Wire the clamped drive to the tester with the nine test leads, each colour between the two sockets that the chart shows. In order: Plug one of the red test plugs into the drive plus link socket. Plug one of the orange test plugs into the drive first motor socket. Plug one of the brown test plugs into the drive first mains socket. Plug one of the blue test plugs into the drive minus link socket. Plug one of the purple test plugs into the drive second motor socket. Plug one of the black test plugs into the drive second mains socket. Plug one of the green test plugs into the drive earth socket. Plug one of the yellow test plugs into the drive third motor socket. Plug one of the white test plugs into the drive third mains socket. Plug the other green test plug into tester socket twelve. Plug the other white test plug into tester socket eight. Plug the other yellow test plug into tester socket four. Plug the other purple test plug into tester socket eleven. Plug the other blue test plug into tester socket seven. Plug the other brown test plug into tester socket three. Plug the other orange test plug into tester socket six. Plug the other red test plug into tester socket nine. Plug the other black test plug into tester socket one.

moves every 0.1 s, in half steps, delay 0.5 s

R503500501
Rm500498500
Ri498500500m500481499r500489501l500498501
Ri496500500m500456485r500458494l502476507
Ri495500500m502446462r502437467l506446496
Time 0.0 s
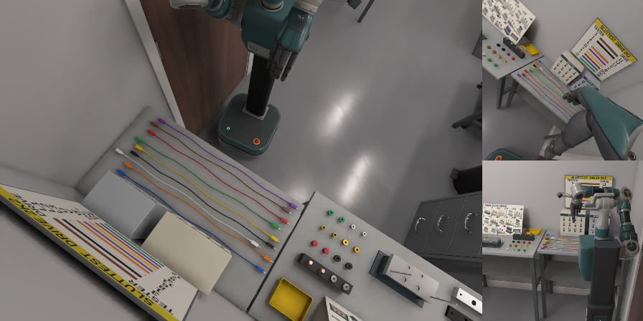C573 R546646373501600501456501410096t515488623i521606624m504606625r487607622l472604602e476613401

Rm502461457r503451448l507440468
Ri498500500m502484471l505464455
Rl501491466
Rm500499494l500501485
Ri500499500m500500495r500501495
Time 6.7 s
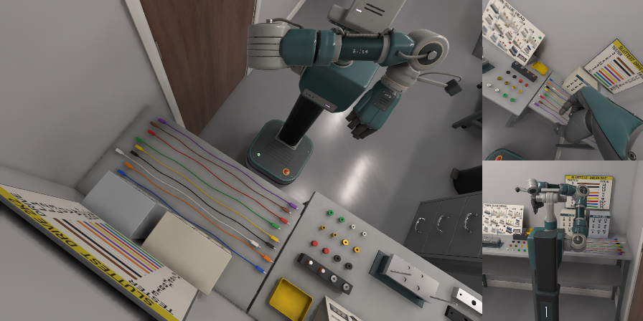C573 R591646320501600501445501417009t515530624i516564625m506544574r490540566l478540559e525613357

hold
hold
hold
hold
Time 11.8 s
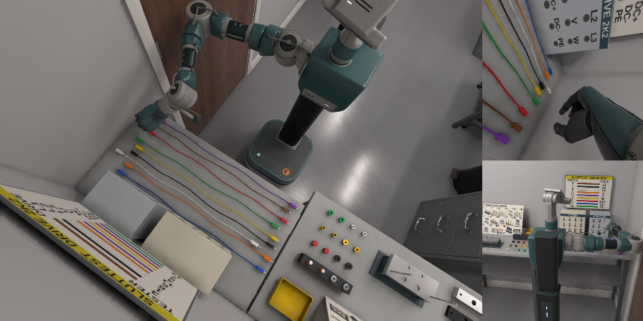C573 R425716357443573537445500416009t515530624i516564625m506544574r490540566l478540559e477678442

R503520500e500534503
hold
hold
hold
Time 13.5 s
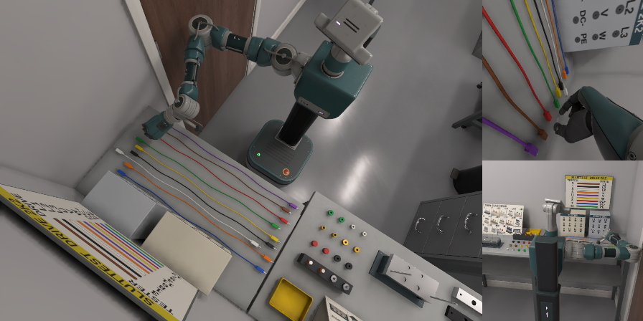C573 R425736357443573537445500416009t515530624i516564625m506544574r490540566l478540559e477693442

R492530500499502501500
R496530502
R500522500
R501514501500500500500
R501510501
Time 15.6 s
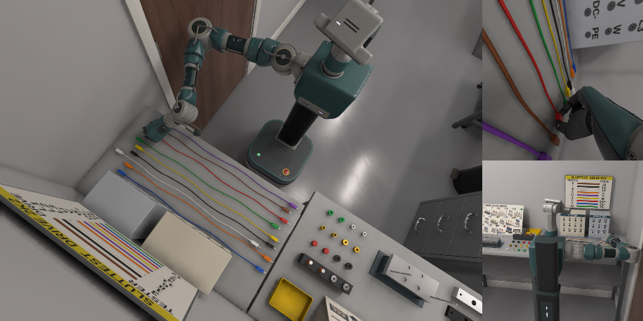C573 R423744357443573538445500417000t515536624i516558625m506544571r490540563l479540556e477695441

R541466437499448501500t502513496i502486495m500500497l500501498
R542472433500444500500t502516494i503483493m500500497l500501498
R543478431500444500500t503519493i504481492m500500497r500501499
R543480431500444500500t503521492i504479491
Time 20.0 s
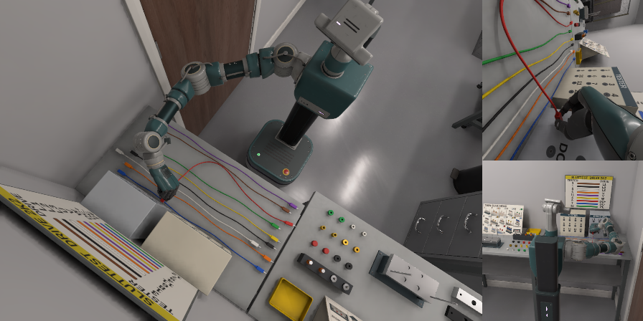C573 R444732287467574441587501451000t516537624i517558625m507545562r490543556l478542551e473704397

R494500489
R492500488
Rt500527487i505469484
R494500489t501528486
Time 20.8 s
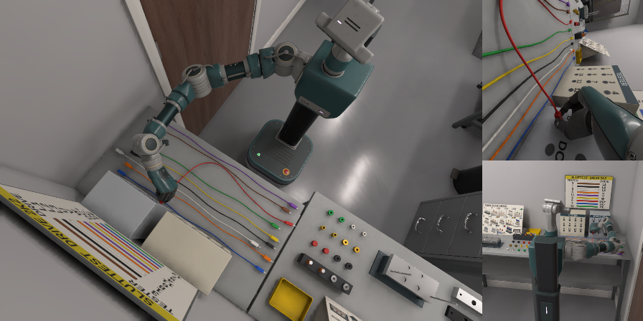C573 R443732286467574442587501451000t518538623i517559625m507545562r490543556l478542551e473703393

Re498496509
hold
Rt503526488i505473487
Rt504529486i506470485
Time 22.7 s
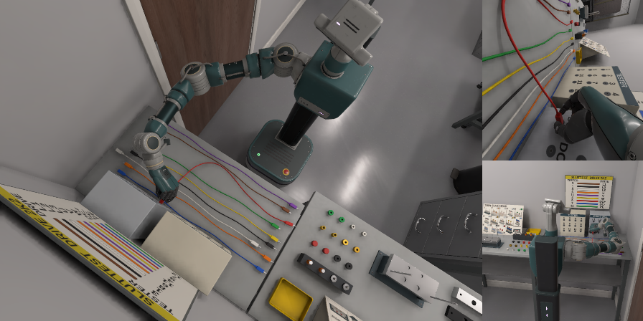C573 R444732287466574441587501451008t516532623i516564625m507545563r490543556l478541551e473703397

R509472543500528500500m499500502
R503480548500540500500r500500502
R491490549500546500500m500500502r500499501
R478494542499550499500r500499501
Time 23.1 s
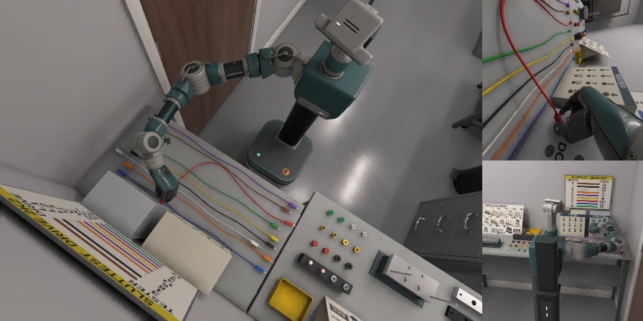C573 R444731287466574441587501451009t515530624i515564625m507543571r490541562l479540557e472703398

R467500537499550499500
R459502533499552499500
R455504532500552500500
R451506531500552500500
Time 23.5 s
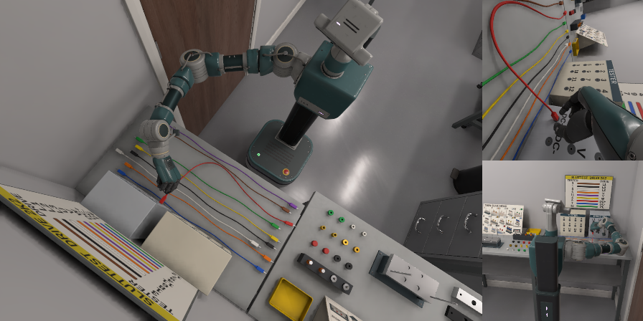C573 R444725296455574449575501434009t515530624i515564625m506543573r490541565l479539559e471699410

R449508527500552500500e500496500
R448510525500552500500
R449512524500552500500
R449518524500552500500
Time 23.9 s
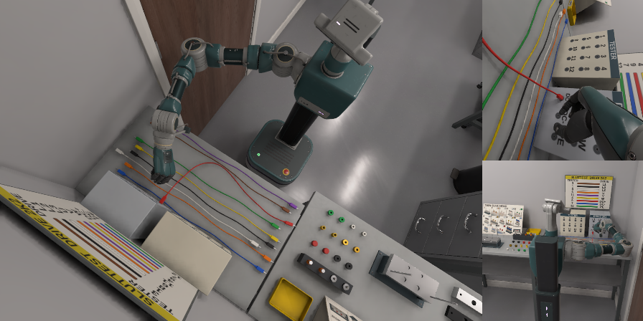C573 R436725305440573469546500411009t515530624i515563625m507543574r490540566l479539559e472697419

R447522523499552501500
R451524518499552501500
R454528515500550500500
R460530512500544500500
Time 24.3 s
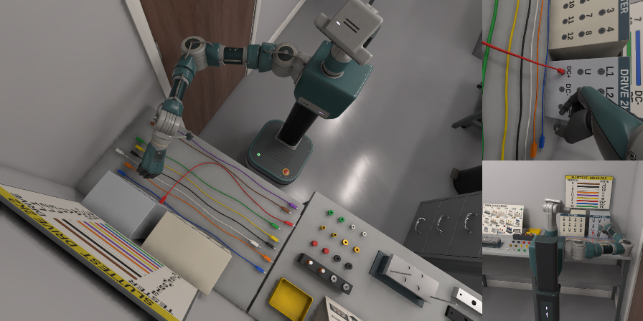C573 R425727312432573493510500400009t515530624i515563625m507543574r490540566l479539559e471696419

R469524510501532501500
R483516507501522501500
R495508503
R501502501500504500500
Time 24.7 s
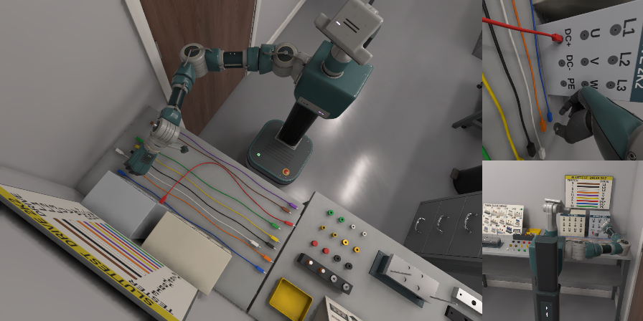C573 R413731318435573519472499404009t515530624i515563625m507543574r490540566l479539559e471699412

hold
hold
R499504501
R493512502500502500500
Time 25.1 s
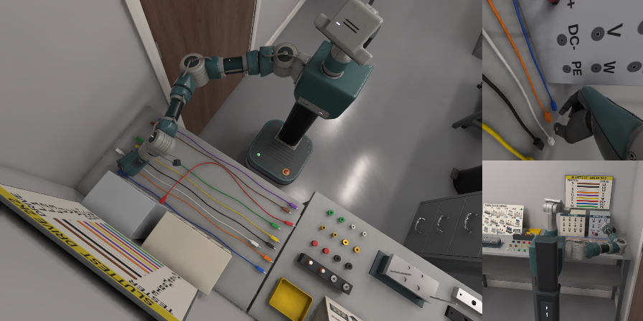C573 R406737321441573535449500414009t515530624i515563625m507543574r490540566l479539559e472702404

R490522502500504500500
R492526500
R494526500500502500500
R500520500
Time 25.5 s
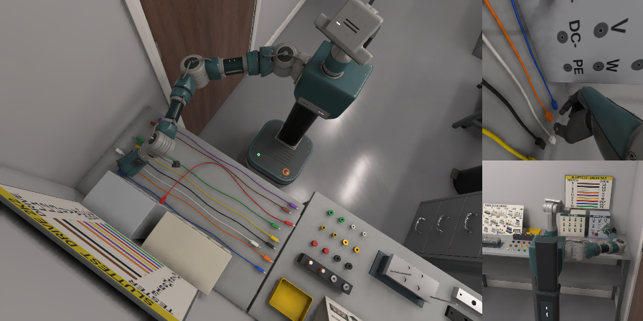C573 R406737321442573536447500415009t515530624i515563625m507543574r490540566l479539559e472702404

R503514500
R503508500
hold
Ri500501500
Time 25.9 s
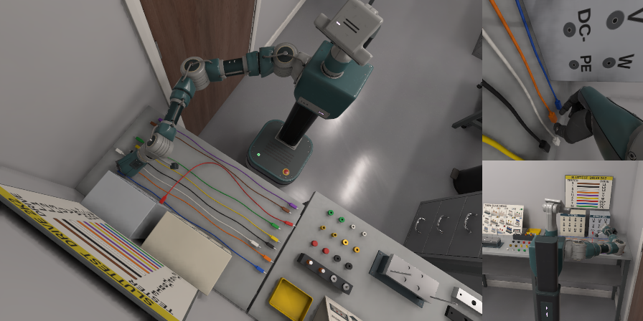C573 R404742321443573537446500416009t515530624i515563625m507543574r490540566l479539559e472703402

hold
hold
R501500501t501504500i500496500
R503498500
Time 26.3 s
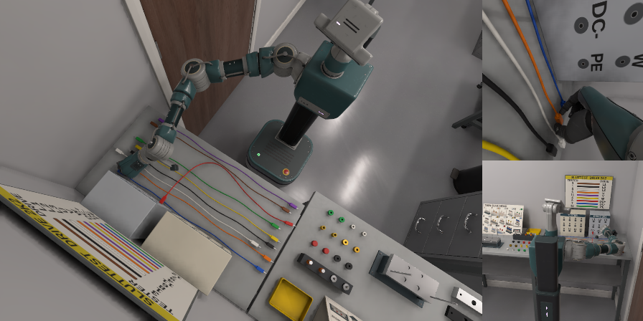C573 R404745321443573537445500416009t514530624i515563625m507543574r490540566l479539559e473705402

Rt501504500i501495500
Rt501504500i501494500
Ri501494500
Rt500499500
Rt501509497i502489496m500500499r500500499
R501498501t502520493i504479491m500500497r500500497l500500498
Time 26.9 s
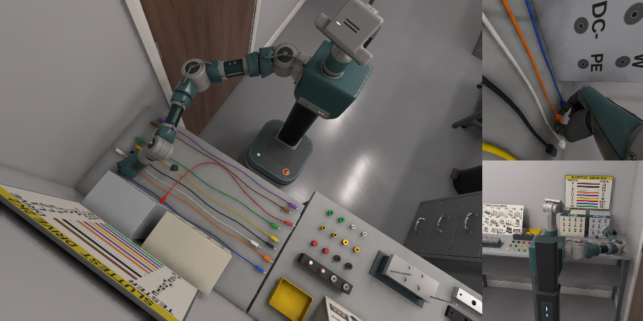C573 R403745321443573537445500416005t514533624i515561626m507543574r490540566l479539559e473705401

R503490503t503529488i505474487e497490500
R507480501500498500500i504474487m500500497r500500497l501500497
R516462501500488500500t505524490i503476489m500500497r500500497
R528446498500478500500t505516495i502484494m500500497l501501498
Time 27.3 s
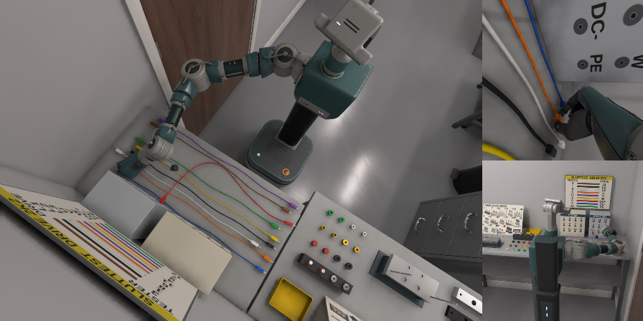C573 R403745321443573537445500416003t515533624i516558626m507543574r490540566l479539559e473705401

R545438498501466501500t505513496i502488495m500500497r500500497l500500498
R559440494500454500500t504513496m500500497l500500498
R565446491500448500500t503514495i502486494m500500497r500501497l500500498
R566450489500446500500t503517494i503483494m500500497l500501498
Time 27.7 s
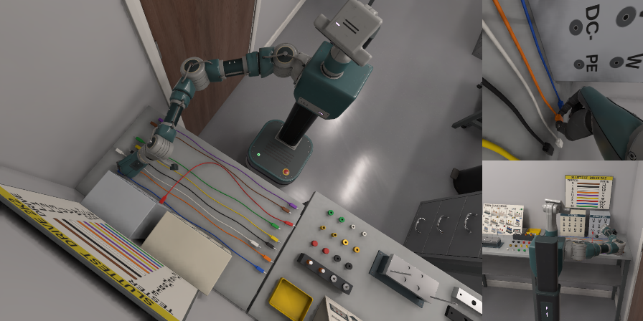C573 R404742321442573536447500416000t513536624i517556626m507543571r490540562l479539556e472703402

R567456485500444500500t503520492i503480492m500500497
R568458481500444500500t503522491i503478490m500501498r499501499l500501499
R570462476500444500500t504525489i504475488m500501498l500501499
R569466474500444500500t504527488i505473487m500501499r500501499
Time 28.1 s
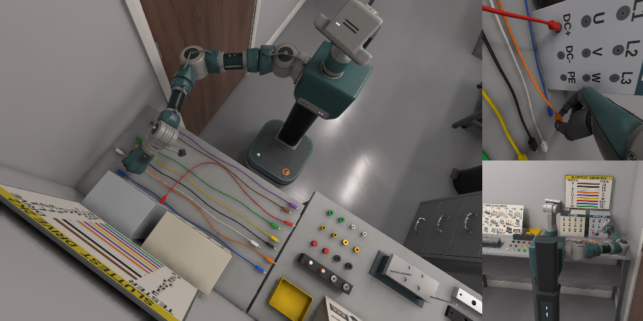C573 R413730319435573519472500404000t515535624i516557625m507544567r490540559l479539554e471699411

R568468472501444499500r500501499l500501499
R565472470500444497500r500501499e498490493
R559478467500444497500r500501499
R552484463500446500500
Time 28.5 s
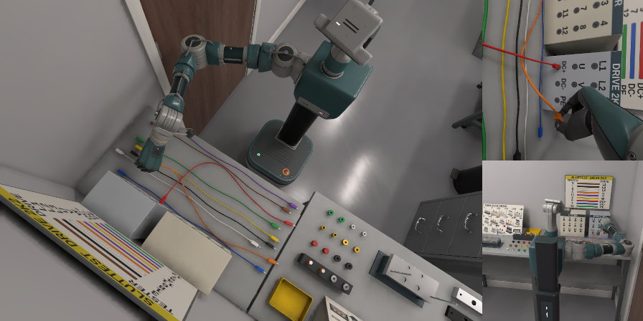C573 R427721314432573492513501401000t515536624i516557625m507544564r490541557l478541552e472695421

R537498456500448500500
R523508451500450500500
R509516454500460500500
R499518462500474500500
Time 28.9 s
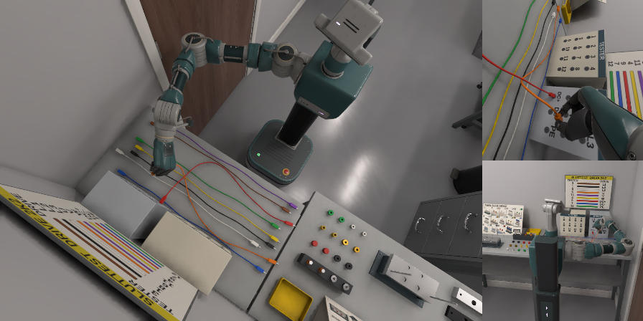C573 R441715307442574466551501414000t515536624i517557626m507545563r490542556l478542551e472693422

R496514475500486500500t505524490i504476489
R496508486t504516495i502484494
Rt504512496i502487495
R501500499
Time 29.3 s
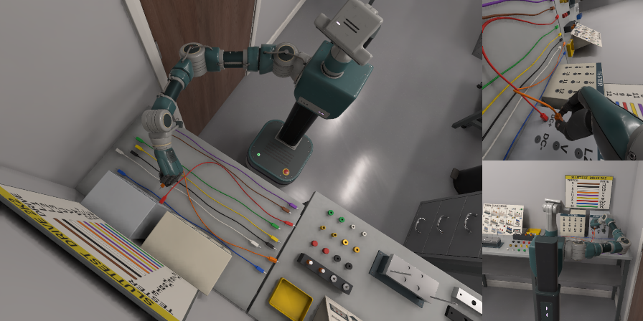C573 R448715296458574447579500439000t515536624i517557626m507545563r490543556l478542551e471695412

Rt502513496
hold
hold
R501498499500498500500
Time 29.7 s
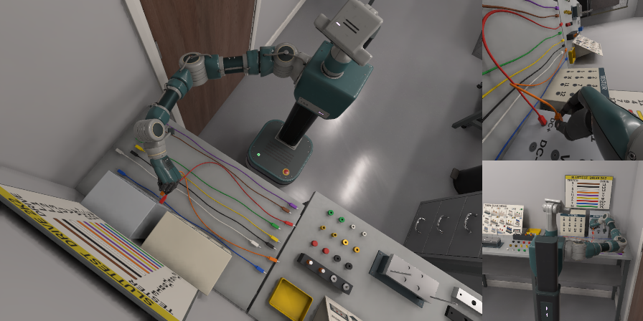C573 R447718291464574443584500446001t516535624i516557626m507545563r490543556l478542551e471698403

R501496496
R498494490500496500500
R497494489
R495496490
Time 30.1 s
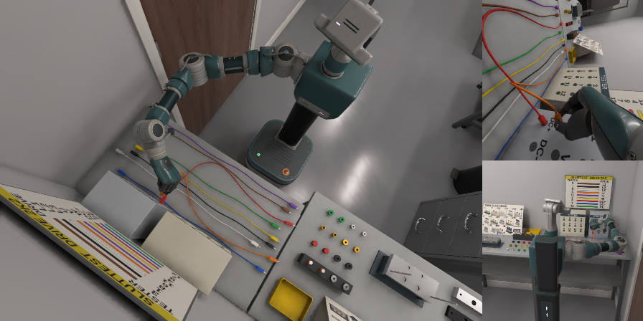C573 R447719291464574443584500446001t516535624i516557625m507545563r490543556l478542551e471698403

R494498492
R497498495
R500498494499500501500
Rt501517494i502485494
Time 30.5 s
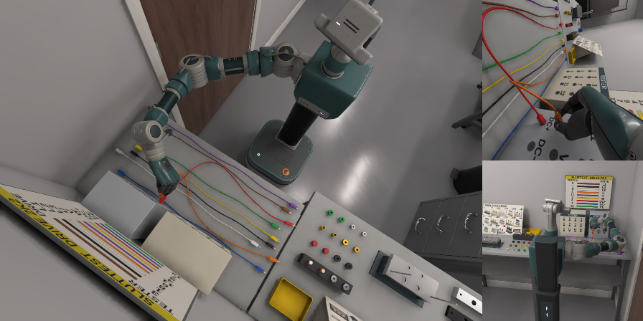C573 R446718290465574443585500448001t516535624i516557625m507545563r490543556l478542551e471698401

Rt501519493i503482493
Rt502522491i504480491
Rt502524490i504477490
R501498499t503530486i506472486
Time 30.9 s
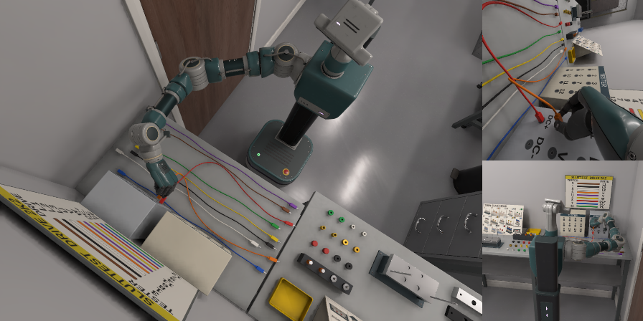C573 R445718288465574443586500448001t516535624i516557625m507545563r490543556l478542551e472698398

R500498497t503531486i506470485
R500498494i506470484
R497498492t503531485
R495498490
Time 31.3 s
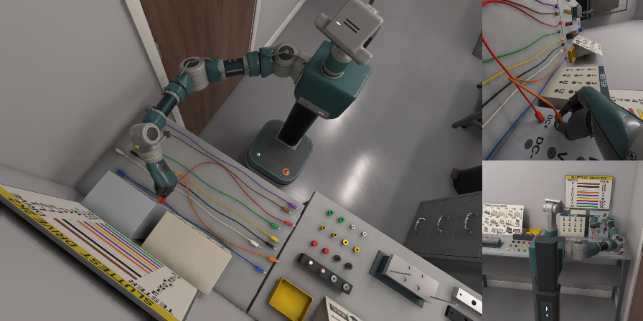C573 R445718288465574442586500448000t516536624i516557625m507545563r490543556l478542551e472698398

R494498489
R494500486
R492500485
R491500486t501530486i506469484
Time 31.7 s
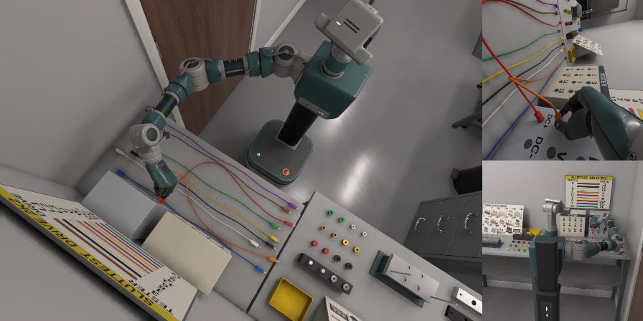C573 R444718287465574442586500448000t516536624i516557625m507545563r490543556l478542551e472698397

R494500489
R494500489
hold
R495500490
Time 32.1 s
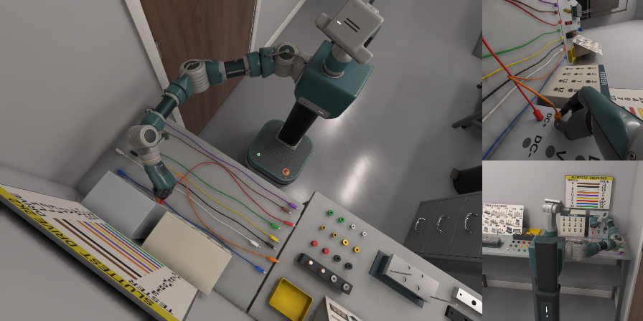C573 R444718286465574442586500448000t517537624i516557625m507545563r490543556l478542551e472697395

R498500496
R501500501
R504500504e496494513
R507500507e496496513
R507498507
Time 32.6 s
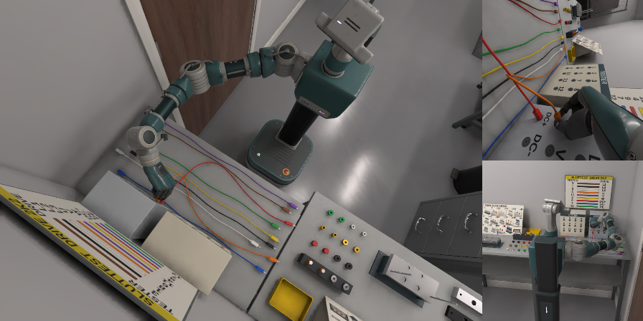C573 R443718285466574443586500449000t518537624i517557626m507545563r490543556l478542551e472697393

Rt503527488i505471486
Rt503523491i504475489
Rt504526489i505472487
Rt503521492i504478490
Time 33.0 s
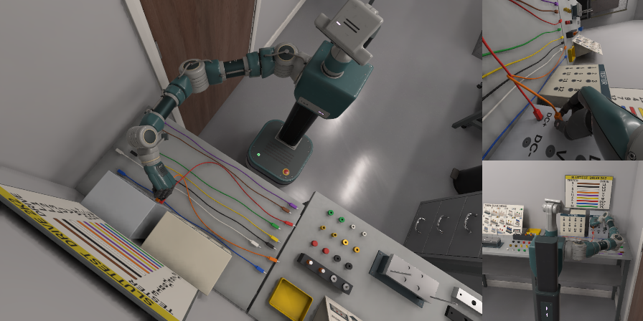C573 R443718286465574442586500448000t516537624i516557626m507545563r490543556l478542551e472697395

Rt501508497i501492497
Rt500500499i500501500
Rt500499500i500501500
Rt500499500i500502500
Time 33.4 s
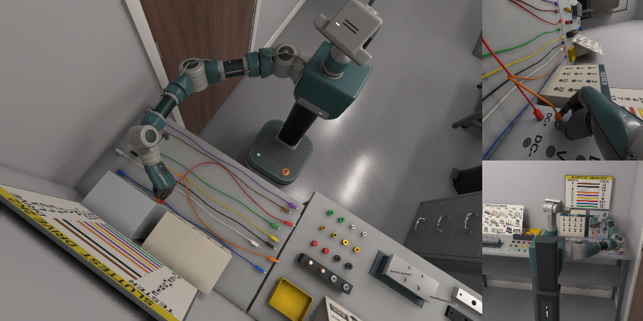C573 R444718286465574442586500448000t516536624i517557626m507545563r490543556l478542551e472697396

Rt500498500i500502500
Rt501495500i500505500m500500502r500499502l500499501
R503500500t500496500m500500504
Rm500500505r500498506l501498505
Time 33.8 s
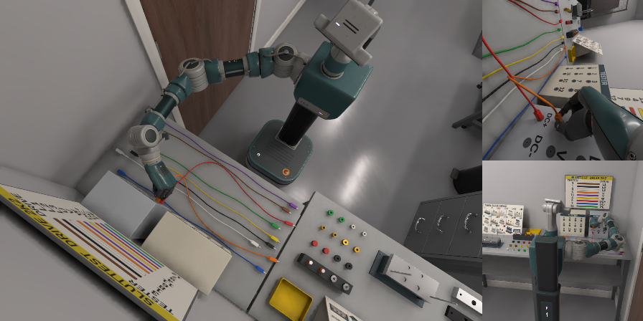C573 R444718286465574442586500448003t515534624i516559626m507545563r490543556l478542551e472697397

Ri499500499m500497505r500499504l501499503
Rm500498505l501499505
R504492504m499501504r500500505l500499504
R509482511m499501504l500499504
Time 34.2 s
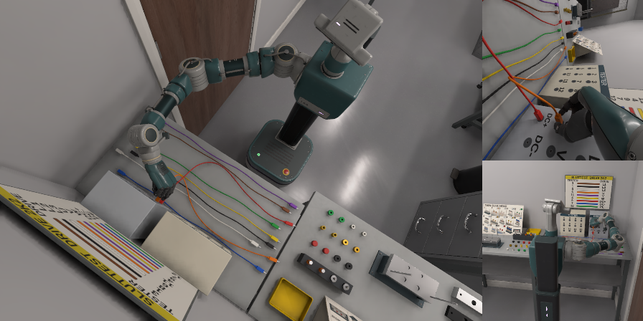C573 R444718287465574442586500448008t516531624i516563626m507545564r490542557l478541551e472697397

R516472527500508500500r500499503
R521468546500516500500m500500502r500500501
R524474570500530500500
R524484586500542500500
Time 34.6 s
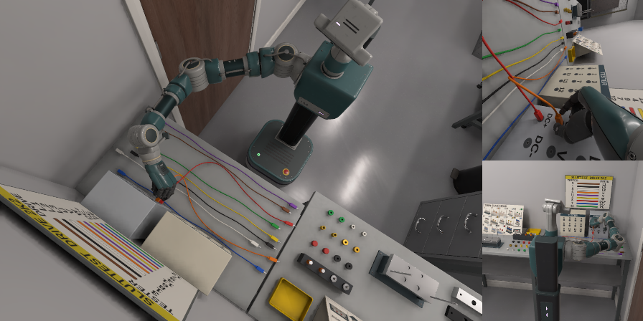C573 R444718287465574442586500448009t515529624i515564625m507543571r490541561l479539557e472697397

R518496597500550500500
R507506600500552500500
R496512601499554499500
R486514600500554497500
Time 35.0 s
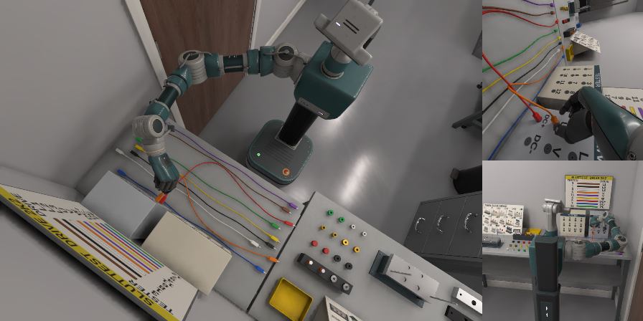C573 R447712294460574446581500441010t515529624i515564625m506544574r490540566l478539559e471695404

R480518600501554499500
R476520599500554500500
R474522598500554500500
R472524594500554500500
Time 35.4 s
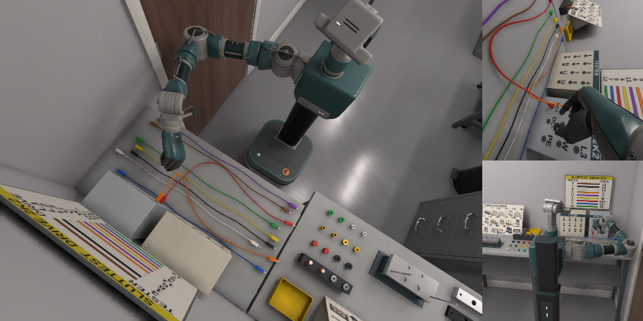C573 R448712316442573463554500416010t515529624i515564625m506544574r490540566l478539560e473692428

R471530587501554499500
R467538575501554499500
R465548563500550500500
R463550550500548500500
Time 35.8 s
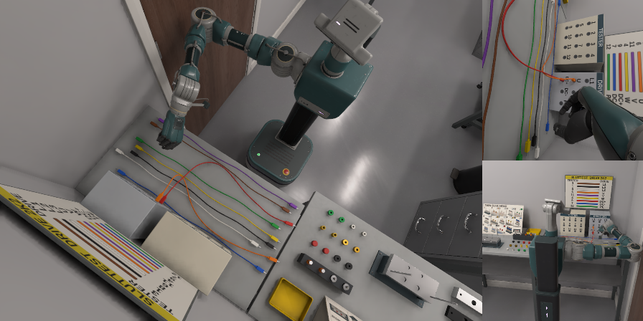C573 R442716338433573489517500401010t515529624i515564625m506544574r490540566l478539560e479688446

R465552539500542500500
R469548529500536500500
R478538518501526501500
R488524511501516501500
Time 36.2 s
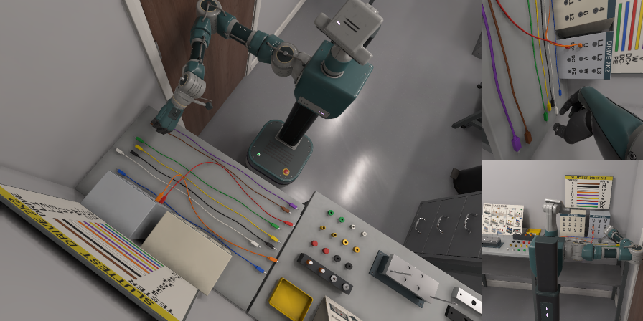C573 R435723357434573515477500403010t515529624i515564625m506544574r490540566l478539560e484686455

R496510504
hold
hold
R503498500
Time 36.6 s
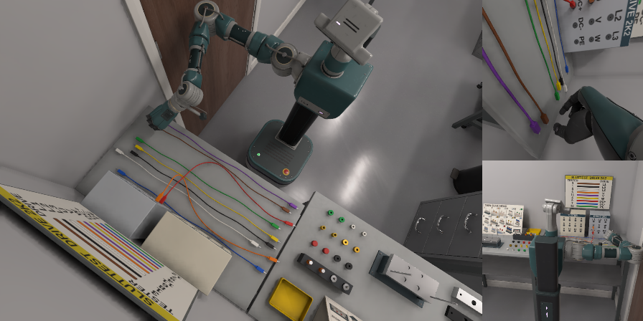C573 R428734366441573534450500413010t515529624i515564625m506544574r490540566l478539560e483687453

hold
R500504500
R494512500500502500500
R492522500
R493528499500502500500
R497526500
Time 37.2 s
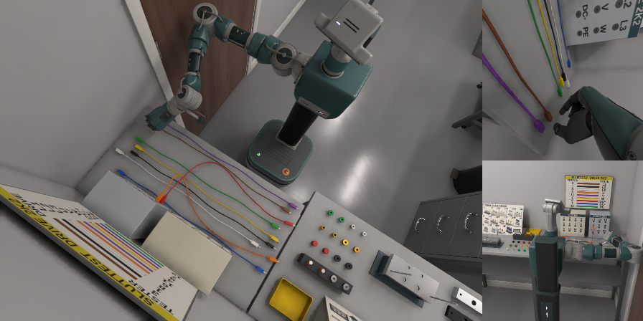C573 R427736367442573537446500416010t515529624i515564625m506544574r490540566l478539560e481688451

R500520500
R503512500
R504508501
hold
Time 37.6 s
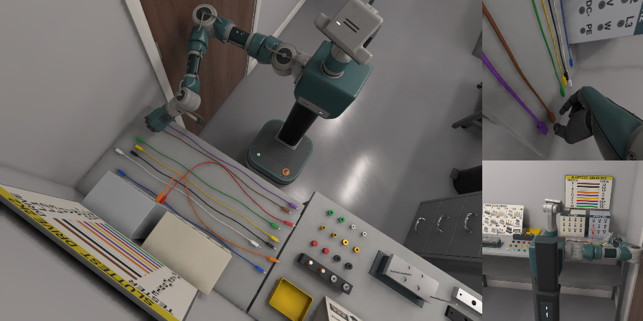C573 R425740367443573538445500416010t515529624i515564625m506544574r490540566l478539560e481689450

hold
R501500501
Rt501503499i501497499
Rt501507498i501492498m500500497r500500498l501501498
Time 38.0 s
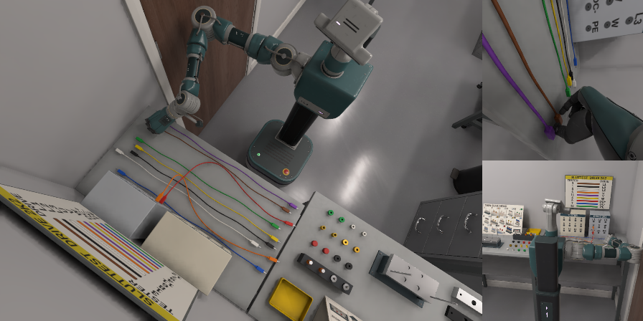C573 R425744367443573538445500416010t515529624i515564625m506544574r490540566l478539560e480690449

R503502500t502512497i502488497r500500497
R503504500t502516495i503484494m500500497l501500497
R503506500t502510497i502490496m500500497r500500497l501500497
Rt500501500i500497499m500500497r500500497
Rt500499500i500499500m500500497r500500497l500500498
Rt501498501i500501501m500500497r500501497l500500498
